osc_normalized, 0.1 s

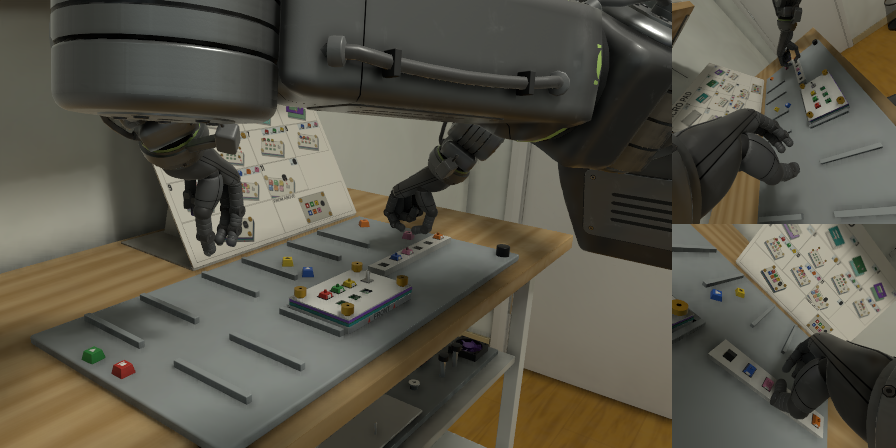R 432 -146 55, 0 0 -100, 100 -1 0, 4, tips 14 27 90, 15 52 91, 5 36 62, -8 34 55, -18 32 50. L 446 240 140, 0 0 -100, -33 95 0, 21, tips 13 -23 104, 20 -56 106, 5 -57 105, -9 -34 55, -18 -33 50. Base. Camera -41 673 361, 58 -76 -30, -79 -61 3

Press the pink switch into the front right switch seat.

[-0.002, 0.001, -0.003, 0.000, 0.000, 0.000, 0.89, 0.000, 0.000, 0.000, 0.000, 0.000, 0.000, 0.000, 0.000, 0.000, 0.000, 0.000, 0.000, 0.000, 0.000, 0.000, 0.001, 0.002, -0.001, 0.000, 0.000, 0.000, 0.46, 0.000, 0.000, 0.000, 0.000, 0.000, 0.000, 0.000, 0.000, 0.000, 0.000, 0.000, 0.000, 0.000, 0.000, 0.000, 0.000, 0.000, 0.000]
